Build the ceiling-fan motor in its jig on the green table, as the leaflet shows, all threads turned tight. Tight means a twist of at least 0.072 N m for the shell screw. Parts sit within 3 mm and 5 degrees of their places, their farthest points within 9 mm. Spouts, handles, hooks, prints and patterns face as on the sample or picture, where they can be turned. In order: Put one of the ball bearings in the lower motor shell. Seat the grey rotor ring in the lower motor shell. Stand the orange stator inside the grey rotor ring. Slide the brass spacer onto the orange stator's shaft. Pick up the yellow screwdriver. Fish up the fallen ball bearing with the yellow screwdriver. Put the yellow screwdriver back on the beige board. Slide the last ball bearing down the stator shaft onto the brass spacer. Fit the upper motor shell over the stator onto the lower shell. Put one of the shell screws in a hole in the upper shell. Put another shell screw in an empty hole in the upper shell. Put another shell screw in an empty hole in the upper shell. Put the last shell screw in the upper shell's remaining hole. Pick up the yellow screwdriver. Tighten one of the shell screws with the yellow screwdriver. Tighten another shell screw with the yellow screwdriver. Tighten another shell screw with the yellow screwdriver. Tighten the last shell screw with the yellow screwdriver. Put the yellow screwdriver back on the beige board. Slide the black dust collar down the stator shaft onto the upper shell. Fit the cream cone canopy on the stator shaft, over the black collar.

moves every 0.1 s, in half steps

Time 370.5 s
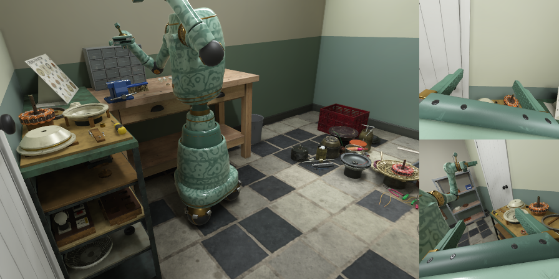C525 R373526636520507402402504480110e401575721 L410477497409507458459510591110e499531500

hold
B502502502
B508508506
L500500497 B515515510
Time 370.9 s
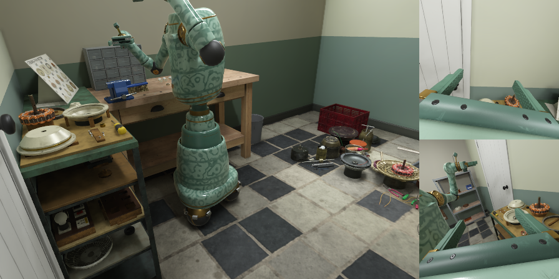C525 R373526635520506402402504480110e400575719 L411477495410507457458510590110e499531498

B518519512
B517517511
B511510507
hold
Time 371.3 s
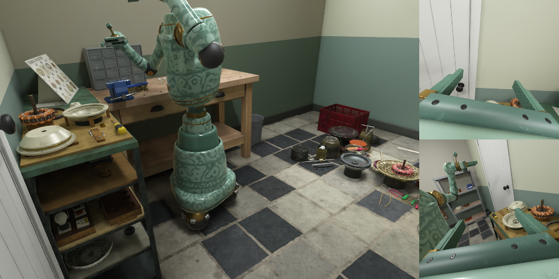C525 R368526621524507403403504477110e393575708 L410477483411508455456510589110e499531490

B500500500
B500501500
L500502497 B502502501
B503503502
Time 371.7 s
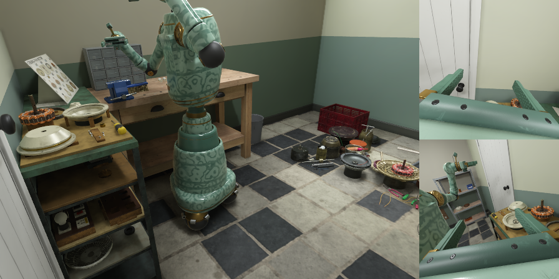C525 R368526621524507403403504477110e393575707 L411477483411507455455510589110e499531490

B503503503
B503504503
B504504503
B505505503
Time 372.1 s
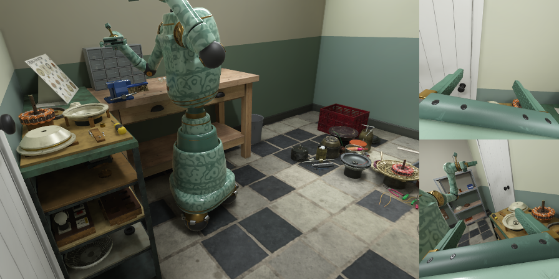C525 R367526618525507403403504476110e391575704 L411477480412507454455510589110e499531488

B506505503
B506506504
R501498502 B506506504
B507507505
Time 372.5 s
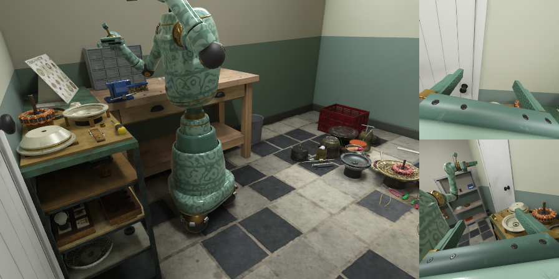C525 R366526614526507404403504475110e389575700 L411477476412507453454510588110e499531485

B507507505
B507507505
B507507505
B507507505
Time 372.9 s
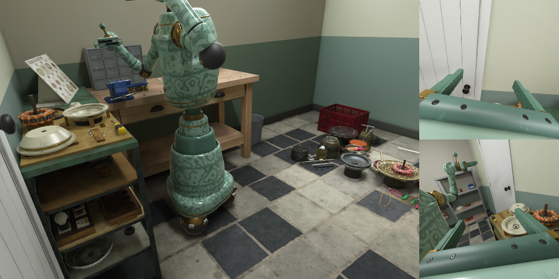C525 R364526608527507404404504473110e386575695 L412477472413507451452510587110e499531482

B508508505
B508508505
B508508505
B507507505
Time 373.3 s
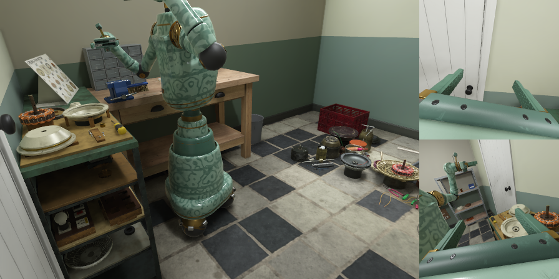C525 R362526602529507404404504471110e383575689 L412477466414507450451510586110e500531478

B507507505
B507507505
B507507505
B507507504
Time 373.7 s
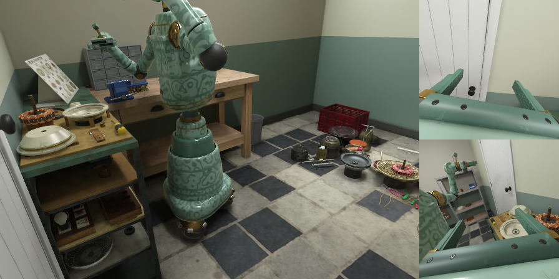C525 R361526596530507405405504470110e380575684 L413477461414507449450510586110e500531474

B506506504
B506506504
B505505504
B505505503
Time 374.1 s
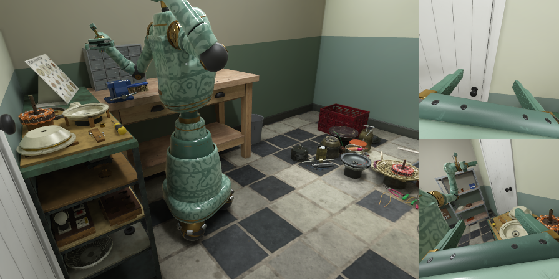C525 R360526592531507405405504469110e378575680 L413477457415507448449510585110e500531471

B504504503
B504504503
B503503502
B503503501
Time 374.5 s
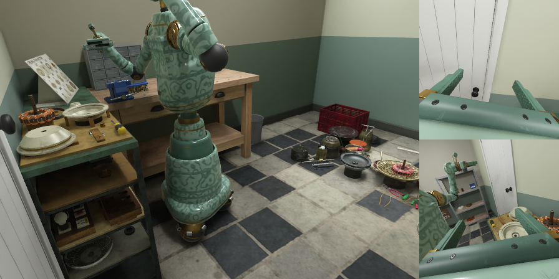C525 R359526589532507405405504468110e376575677 L414477455415507447448510585110e501531469

B502502501
hold
hold
hold
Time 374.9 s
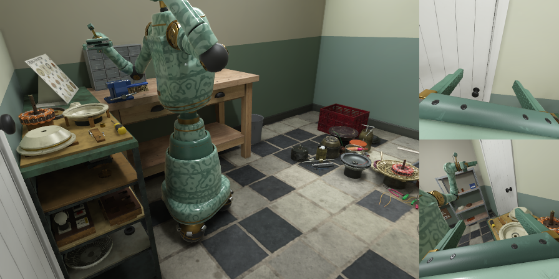C525 R359526588532507406405504468110e376575676 L414477455415507447448510585110e501531469

hold
hold
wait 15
Re499494511
Re495476539
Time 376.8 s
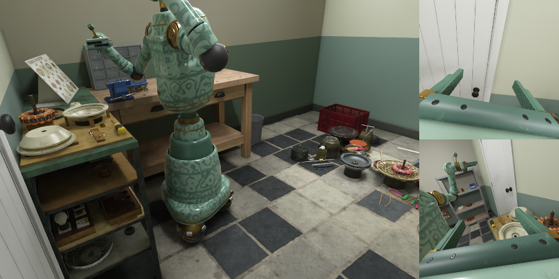C525 R359526588532506405405504468110e376575677 L414477455415507447448510585110e501531469

Re490456562
Re490448567
Re490442565
Re490438559
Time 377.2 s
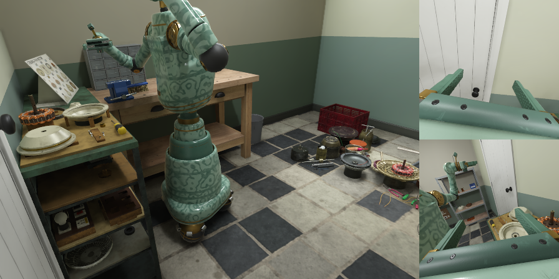C525 R359526588532507406405504468110e373564690 L414477455415507447448510585110e501531469

Re489436552
Re492446539
hold
hold
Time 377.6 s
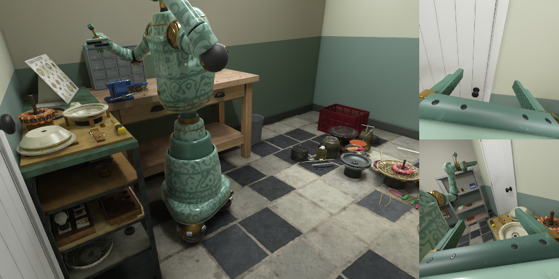C525 R359526588532507406405505468110e372553698 L414477455415507447448510585110e501531469

hold
B502502501
B507508505
R499500498 B514516510
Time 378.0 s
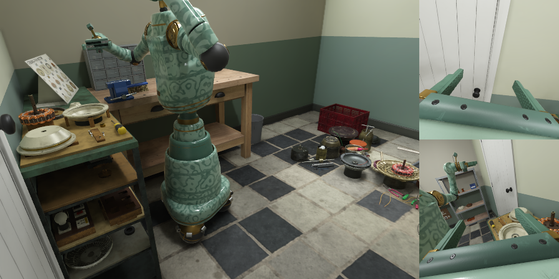C525 R359526587533506406406504467110e371553696 L414477454416507447447510584110e501531467

B520524515
B523528517
B523527517
B520523515
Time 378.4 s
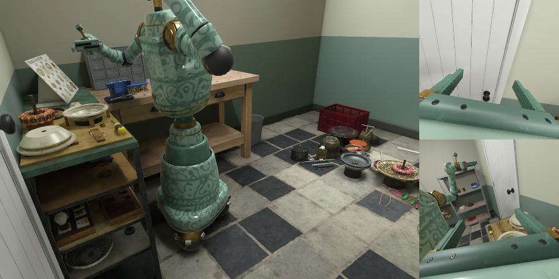C525 R356526567537507407407505463110e363554678 L417477436418508443443510582110e504531455

B515518511
B509510506
hold
hold
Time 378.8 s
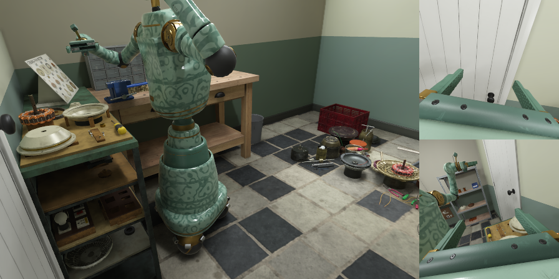C525 R355526558539507408408505461110e359554669 L419477429420507441442510581110e505531450

hold
hold
hold
hold
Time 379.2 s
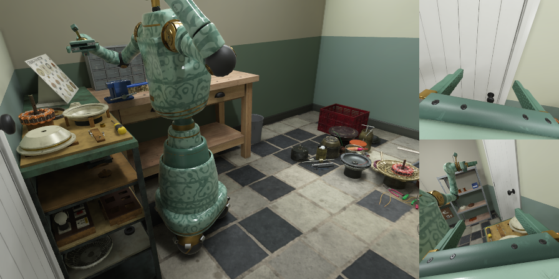C525 R355526559539507408408505461110e359554669 L419477429420507441442510581110e505531450

hold
hold
L498500501500502500500
L492502507499506498500
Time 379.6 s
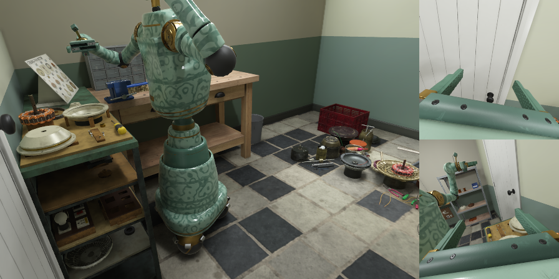C525 R355526559539506408408504461110e359554669 L419477430419507442443510581110e505531450

L485506516497510497500
L477508523493516495500
L470510529493522495500
L463512540493528495500
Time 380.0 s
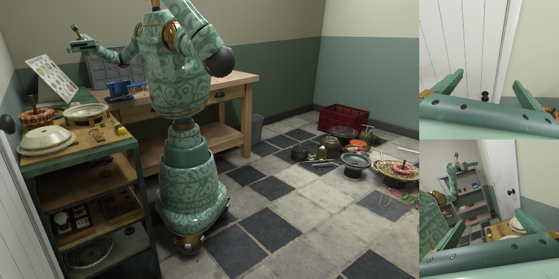C525 R355526559539506408408504461110e359554669 L413479435412508453455515588110e504532450

L458512550490534498500
L458510558489538499500
L457508569489544502500
L458506579490548506500
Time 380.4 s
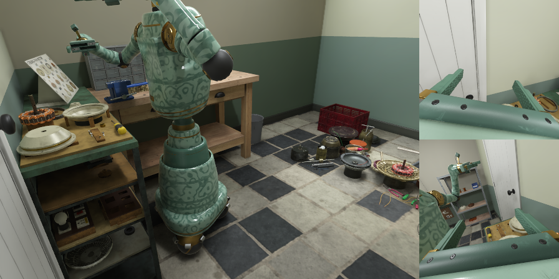C525 R355526559539506408408504461110e359553669 L404482449402505480482523596110e503534450

L462500587492550512500
L468490591495552518500
L478480594497552524500
L488472590502552530500e472524498
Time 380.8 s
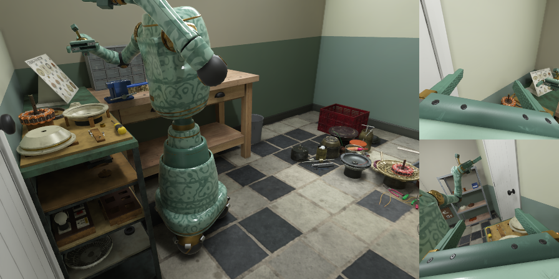C525 R355526559539506408408504461110e359553669 L397479468402491518515526595110e498538449

L496462583509548535500e475522498
L502454570517544538500e473520497
L506446553523538541500e470520497
L508444530531530542500e466522498
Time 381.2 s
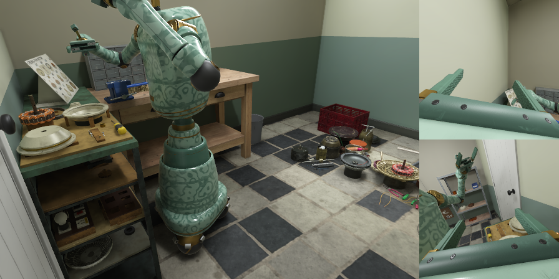C525 R355526559539506408408505461110e359554669 L397471481416465541535522591110e493541448

L505446509539520538500e465522499
L497454487545512530500e462520499
L482466468549504523500
L465486454553498512500e460516497
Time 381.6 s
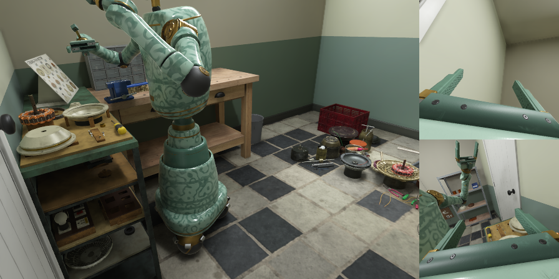C525 R355526559539506408408504461110e359553669 L396461479431435531541501591110e485545448

L448510447552492499500e462512499
L430536447549486483500e462510499
L418562455543484470500e462508499
L411586469535484458500e465504499
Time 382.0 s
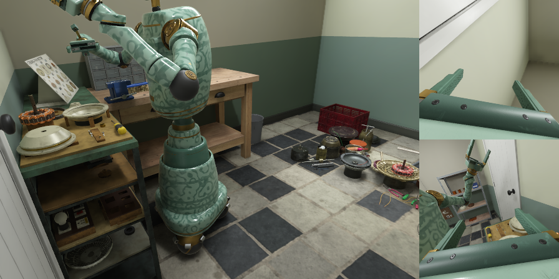C525 R355526559539506408408504461110e359554669 L379471467421439497528460587110e477548447

L407610485529486448500e465502499
L415626506520490440500e465498499
L425640523509494434500e466496498
L439646540499500429500e466494498
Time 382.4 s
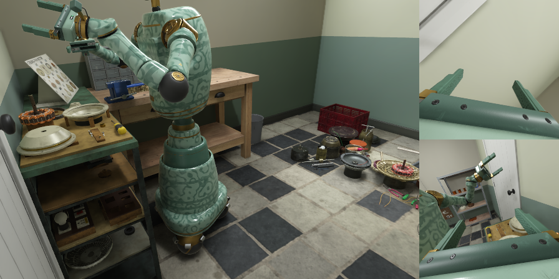C525 R355526559539506408408505461110e359554669 L361499469403481486499444583110e469549447

L457648554492506427500e465492499
L475646562486512430500e467492499
L493638565480516432500e469490498
L510628563476522436500e473490500
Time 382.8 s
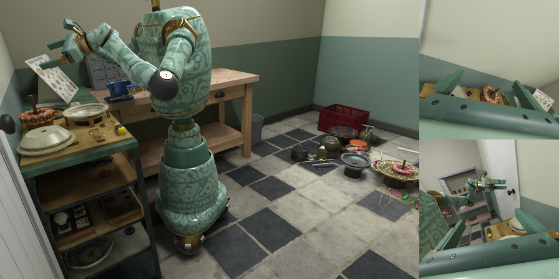C525 R355526559539506408408504461110e359554669 L357530482405530494482461590110e461548448

L521616561476526442500e474492501
L532602555477528446500e476492500
L538590549476528452500e476490500
L540576542476528457500e479492500
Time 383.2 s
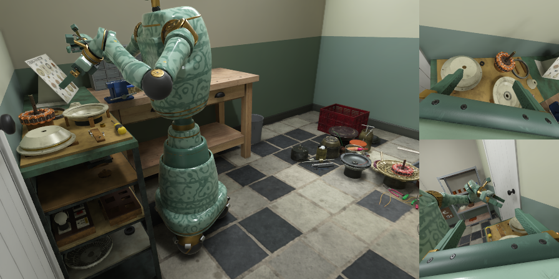C525 R355526559539506408408505461110e359554669 L364552494422563503491484598110e456546448

L540562534478528463500e480492502
L537550527484524469500e484494500
L531538521486520475500e487494501
L524528516489518481500e489494502
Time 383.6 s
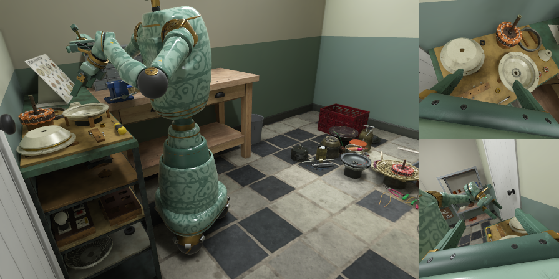C525 R355526559539506408408504461110e359554669 L371561499437577506505496600110e453545448

L521520511492512485500e493496501
L512512505495506491500
hold
hold
L501498502
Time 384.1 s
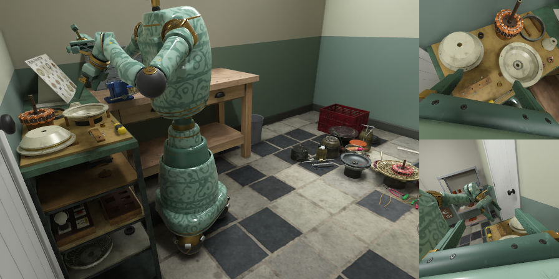C525 R355526559539506408408504461110e359553669 L374564500443582506511500599110e452545448

hold
hold
R503496497497500500500
R506488495493498501500e496498498
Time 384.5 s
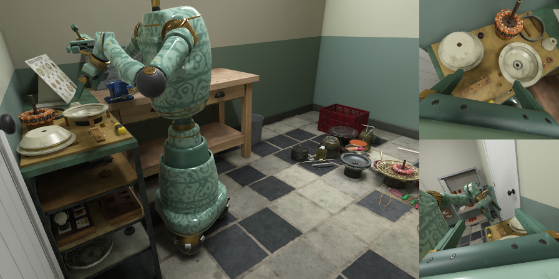C525 R355526559539506408408504461110e359554669 L374564500443582506511500599110e452544448

R511482491489498499500e494490502
R512474487483500499500e493486504
R511468482479502497500e491486502
R506466479476504494500e490484501
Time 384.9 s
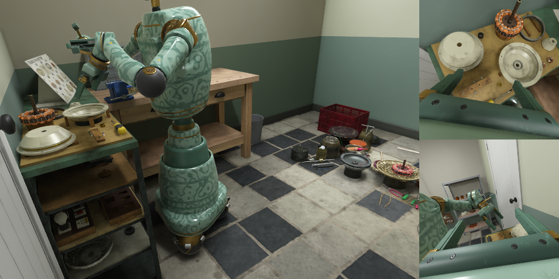C525 R357522556540496408408501460110e358551669 L374564500443582506511500599110e452545448

R499468477476510491500e490480501
R487474476479516489500e490478504
R476486476485522486500e490476504
R463502473492530485500e491474505
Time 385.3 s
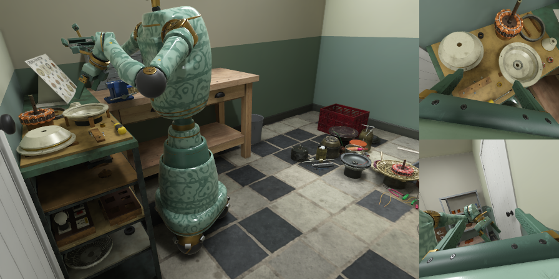C525 R355515550528478407404503471110e355546670 L374564500443582506511500599110e452545448

R452524473502536485500e491474508
R443550478515542484500e492472507
R440578486528544486500e495470510
R445604498540542489500e496470511
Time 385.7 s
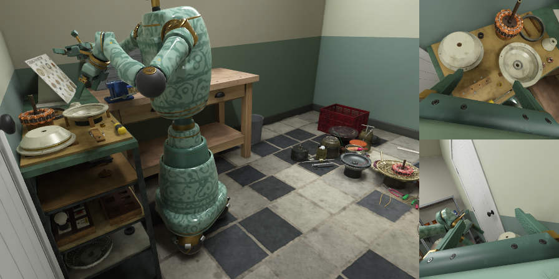C525 R343526545497486401401515501110e354541671 L374564500443582506511500599110e452544448

R454628514552538489500e498470513
R467644532562532491500e499470511
R480650550567524492500e501472513
R499646565570516492500
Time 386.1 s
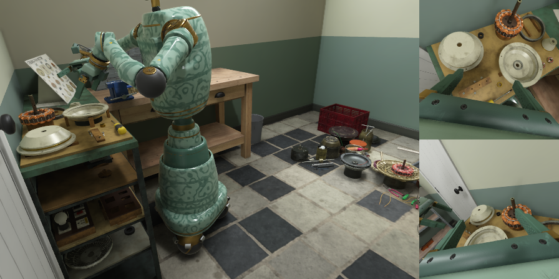C525 R335556551474529408406513531110e354535674 L374564500443582506511500599110e452545448

R515634575567508492500
R526618578563500490500
R533600580557496490500
R535578573550494491500
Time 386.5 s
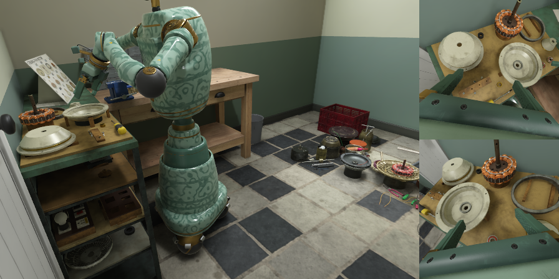C525 R340582567476569432407503536110e355531676 L374564500443582506511500599110e452545448

R533560565542492490500
R528542550532492491500
R519524531519494494500
R510510515
